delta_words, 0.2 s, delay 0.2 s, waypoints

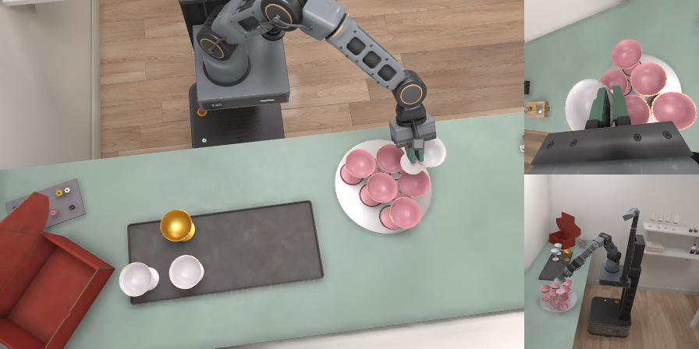R 400 918 302, 30 71 -64, -95 22 -21, 9. Base. Camera 1165, 0 96 26, 100 0 0

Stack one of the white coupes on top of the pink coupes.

R down 18 away 2 tipaway 0 open 11 B500500500
